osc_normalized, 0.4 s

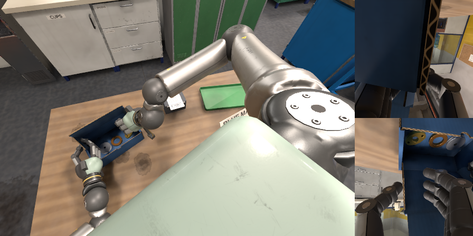R 506 -99 161, 67 18 -72, -26 97 0, 35, tips 0 -28 145, 23 24 147, 0 24 147, -23 24 147. L 545 99 116, 98 -17 -4, 17 98 1, 0, tips 0 9 143, 23 -7 146, 0 -6 146, -23 -4 145. Base. Head -39 57. Camera 107 -43 719, 42 -34 -84, -63 -78 0

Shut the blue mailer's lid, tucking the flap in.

[-0.099, -0.075, 0.541, -0.328, 0.148, 0.502, 0.00, 0.000, -0.068, 0.000, 0.000, 0.063, 0.000, 0.000, 0.064, 0.000, 0.000, 0.066, 0.000, 0.005, 0.047, 0.012, 0.000, 0.000, 0.000, 1.00, 0.000, 0.000, 0.000, 0.000, 0.000, 0.000, 0.000, 0.000, 0.000, 0.000, -0.005, 0.007, 0.000, 0.000, 0.000, 0.000, 0.000]
